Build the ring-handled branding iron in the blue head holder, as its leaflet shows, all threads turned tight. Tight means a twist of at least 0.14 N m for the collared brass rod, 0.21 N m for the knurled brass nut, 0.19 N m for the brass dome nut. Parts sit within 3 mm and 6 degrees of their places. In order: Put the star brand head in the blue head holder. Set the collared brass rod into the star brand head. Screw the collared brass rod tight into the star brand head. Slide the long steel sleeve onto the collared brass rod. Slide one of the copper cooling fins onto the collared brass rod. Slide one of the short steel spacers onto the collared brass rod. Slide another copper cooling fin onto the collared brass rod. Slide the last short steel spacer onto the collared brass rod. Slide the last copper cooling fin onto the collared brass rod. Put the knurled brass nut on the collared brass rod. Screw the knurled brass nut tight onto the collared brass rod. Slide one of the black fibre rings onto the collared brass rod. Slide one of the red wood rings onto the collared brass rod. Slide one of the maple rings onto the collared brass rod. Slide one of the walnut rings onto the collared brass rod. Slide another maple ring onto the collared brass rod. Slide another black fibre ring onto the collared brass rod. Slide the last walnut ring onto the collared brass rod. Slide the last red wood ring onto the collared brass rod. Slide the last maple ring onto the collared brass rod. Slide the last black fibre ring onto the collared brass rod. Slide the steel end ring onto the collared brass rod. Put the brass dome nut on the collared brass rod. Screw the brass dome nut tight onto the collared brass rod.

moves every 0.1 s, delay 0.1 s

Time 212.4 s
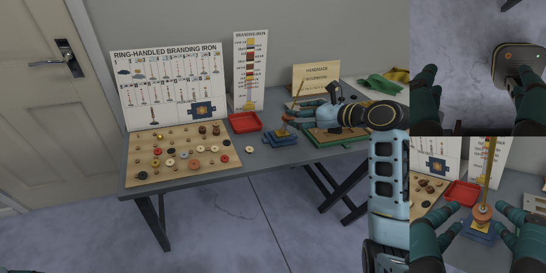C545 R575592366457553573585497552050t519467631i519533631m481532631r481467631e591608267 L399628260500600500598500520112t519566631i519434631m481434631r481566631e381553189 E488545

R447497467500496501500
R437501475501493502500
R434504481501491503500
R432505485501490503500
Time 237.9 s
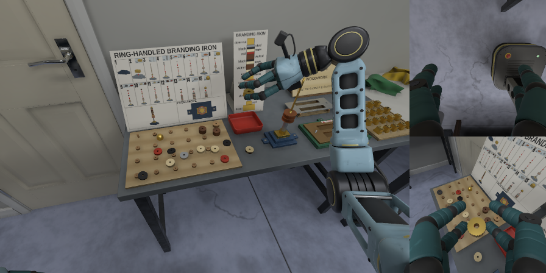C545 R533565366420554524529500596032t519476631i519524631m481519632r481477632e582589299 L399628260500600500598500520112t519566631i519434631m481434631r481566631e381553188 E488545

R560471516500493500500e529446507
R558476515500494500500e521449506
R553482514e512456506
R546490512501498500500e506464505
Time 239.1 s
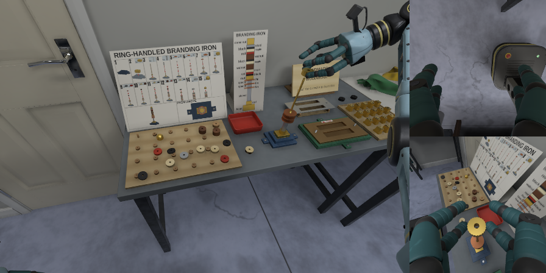C545 R573557377417554515518500598032t519476631i519524631m481519632r481477632e594558303 L399628260500600500598500520112t519566631i519434631m481434631r481566631e381553188 E488545

R499500499
hold
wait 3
R499499498
R498499498
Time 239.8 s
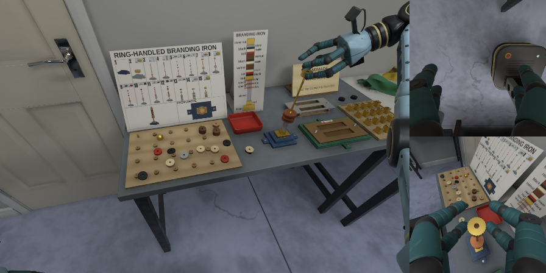C545 R573557377417554515518500598032t519476631i519524631m481519632r481477632e594558303 L399628260500600500598500520112t519566631i519434631m481434631r481566631e381553188 E488545

hold
hold
hold
R500501498
R500503498
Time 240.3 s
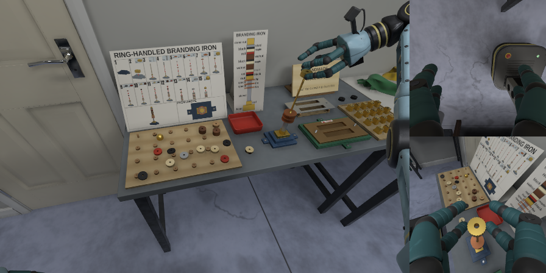C545 R572557377417554515518500598032t519476631i519524631m481519632r481477632e594558303 L399628260500600500598500520112t519566631i519434631m481434631r481566631e381553188 E488545

R500505498
R500507499
R500515499
R500525499
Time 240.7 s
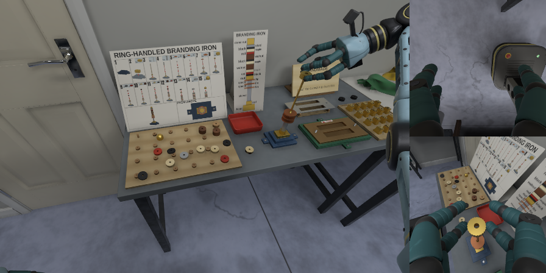C545 R572559377417554515518500598032t519476631i519524631m481519632r481477632e595560303 L399628260500600500598500520112t519566631i519434631m481434631r481566631e381553188 E488545

R500537499
R500545499
R500550499
R500550499
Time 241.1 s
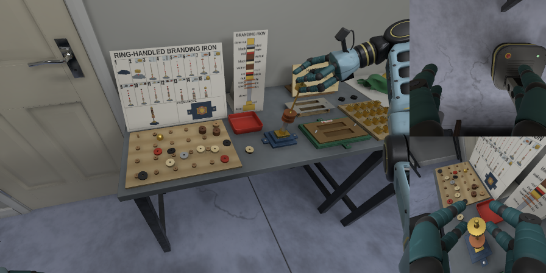C545 R572570377417554515518500598032t519476631i519524631m481519632r481477632e596567300 L399628260500600500598500520112t519566631i519434631m481434631r481566631e381553188 E488545

R500542498
R500532498
R500519498
hold
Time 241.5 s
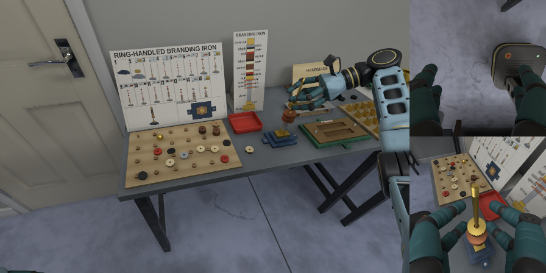C545 R572584377417554515518500598032t519476631i519524631m481519632r481477632e597574298 L399628260500600500598500520112t519566631i519434631m481434631r481566631e381553188 E488545

hold
R500500499
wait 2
R500500499
R500501499
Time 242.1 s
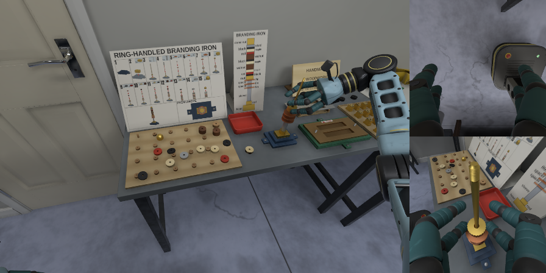C545 R572588377417554515518500598032t519476631i519524631m481519632r481477632e597575297 L399628260500600500598500520112t519566631i519434631m481434631r481566631e381553188 E488545

R500503499
R500504499
hold
hold
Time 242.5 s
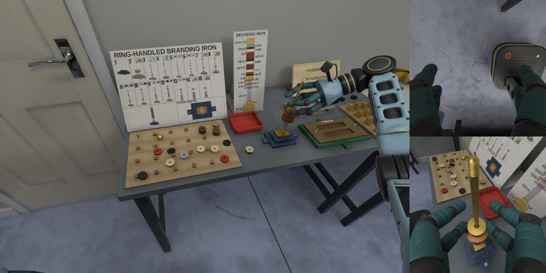C545 R572589377417554515518500598032t519476631i519524631m481519632r481477632e596575297 L399628260500600500598500520112t519566631i519434631m481434631r481566631e381553188 E488545

hold
R500499499500509500500
R501499499500519500500e520520472
R501499498500531500500
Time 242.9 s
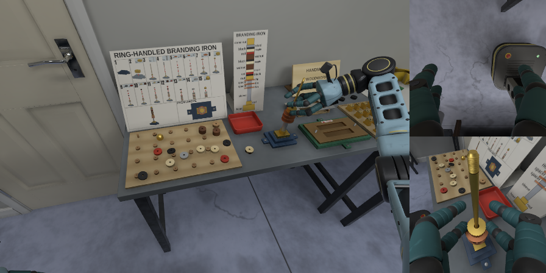C545 R572589377418554517520500598032t519476631i519524631m481519632r481477632e597576296 L399628260500600500598500520112t519566631i519434631m481434631r481566631e381553188 E488545

R501498497500540500500
R500498496500547500500
R500499496500550501500e525515446
R498499496501549501500e517510457
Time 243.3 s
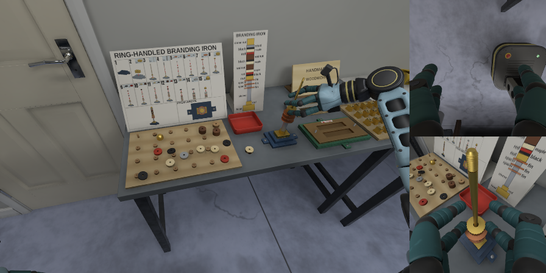C545 R573589378430556544553500585032t519476631i519524631m481518632r481476632e607585280 L399628260500600500598500520112t519566631i519434631m481434631r481566631e381553189 E488545

R498500497502546501500e508508471
R498500498502537501500
R498500499502528501500
R499500500501516501500
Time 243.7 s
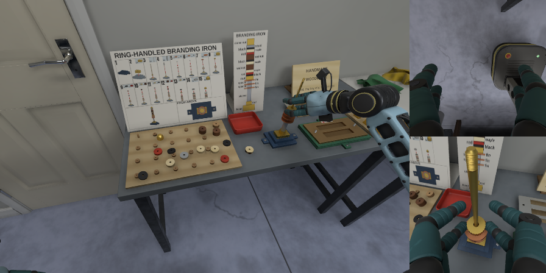C545 R574589378468556577592499539032t519476631i519524631m481519632r481477632e611588268 L399628261500600500598500520112t519566631i519434631m481434631r481566631e381553189 E488545

R500500500501508500500
R500500500
hold
hold
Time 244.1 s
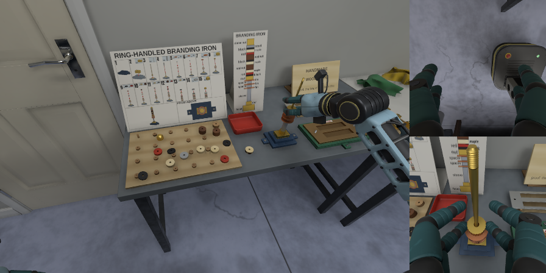C545 R574589378479555581597500525032t519476631i519524631m481519632r481477632e611589268 L399628261500600500598500520112t519566631i519434631m481434631r481566631e381553189 E488545

hold
Rm500498500r500502500
R500500500500499501500m500499500r500499500
Rt500498500i500502500m500502500r500498500
R501499499500496500500t500495500i500505500m500504500r500496500
R501497498500487500500t500497500i500504500m500505500r500496500
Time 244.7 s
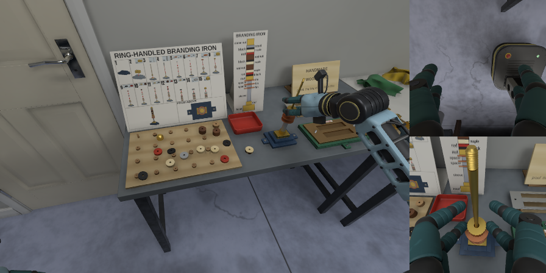C545 R574590378478555581596500526034t519475631i519525631m481521632r481475632e610589268 L399628261500600500598500520112t519566631i519434631m481434631r481566631e381553189 E488545

R501496498500475500500i500502500m500508499r500495499
R502495498500459501500m500506499r500497499
R502495499501447501500r500499499
R502495500502440502500m500501499r500501499
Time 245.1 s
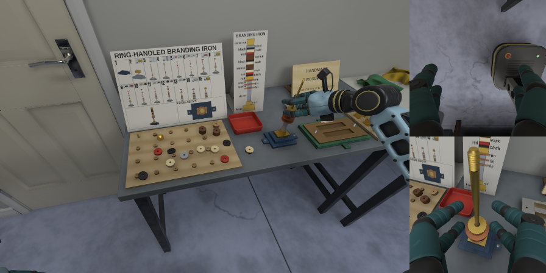C545 R573589378454556569583500555039t519473631i519528631m481528632r481471632e612586269 L399628261500600500598500520112t519566631i519434631m481434631r481566631e381553189 E488545

R500495501503439503500
R498496500502448503500
R496497499502460502500
R496498497501476500500
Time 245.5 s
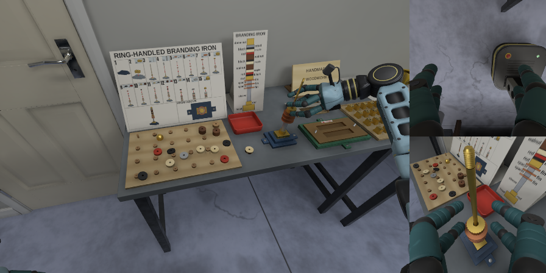C545 R573589377420553527532501595039t519473631i519528631m481528631r481472631e604580287 L399628260500600500598500520112t519566631i519434631m481434631r481566631e381553189 E488545

hold
hold
hold
hold
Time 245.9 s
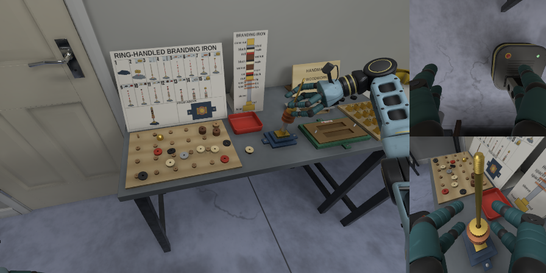C545 R572589376417553515518500598039t519473631i519528631m481528631r481472631e599575296 L399628260500600500598500520112t519566631i519434631m481434631r481566631e381553189 E488545

hold
Rt500503500i500496500m500492500r500508500
hold
R500499499t500503500i500497500m500492500r500508500
Rm500495500r500505500
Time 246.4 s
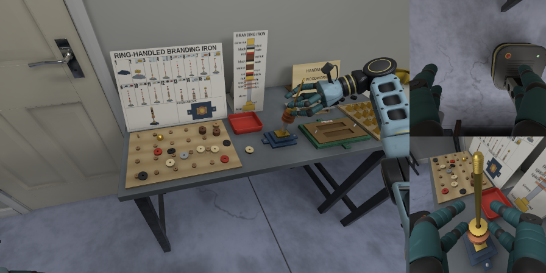C545 R572589376417553515518500598033t519475631i519525631m481522631r481478631e599575296 L399628260500600500598500520112t519566631i519434631m481434631r481566631e381553189 E488545

Rm500493500r500504500
Rm500491499r500507500
Rm500490499r500509499
Rm500488497r500510498
Rm500487496r500512497
Rr500512496
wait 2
R500499499500510500500
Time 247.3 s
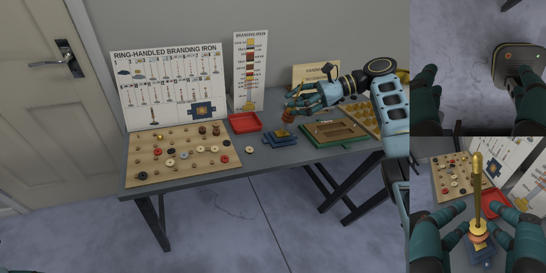C545 R572589377417553515518500598032t519476631i519524631m481520632r481480632e598575296 L399628260500600500598500520112t519566631i519434631m481434631r481566631e381553189 E488545

R500498498500521500500
R501498497500535500500
R501497496500545500500e536522438
R500497496500551501500e533513437
